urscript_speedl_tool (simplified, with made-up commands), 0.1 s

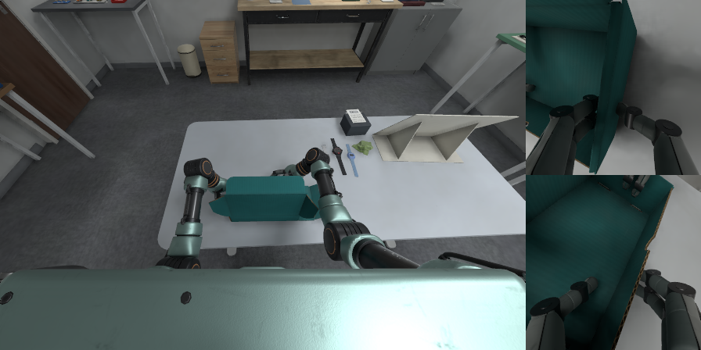R 62 713 397, -63 77 -8, -48 -30 82, 44, tips 0 -30 145, 12 31 146, -12 31 147. L -134 705 337, 35 94 0, -93 35 -13, 3, tips 0 10 141, 12 -9 143, -12 -11 145. Base. Head 0 57. Camera 741, 0 84 54, 100 0 0

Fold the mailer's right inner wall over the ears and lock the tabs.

right: speedl(in_tool([0.000, 0.000, 0.000, 0.00, 0.00, 0.00]), a=5)
right: rq_move(151)
right: set_thumb([0.000, 0.000, 0.000])
right: set_index([0.000, 0.000, 0.000])
right: set_middle([0.000, 0.000, 0.000])
left: speedl(in_tool([-0.008, 0.000, 0.000, 0.01, -0.04, 0.27]), a=5)
left: rq_move(255)
left: set_thumb([0.000, 0.000, 0.000])
left: set_index([0.000, 0.000, 0.000])
left: set_middle([0.000, 0.000, 0.000])
set_base([0.000, 0.000, 0.00])
set_head([0.00, 0.00])
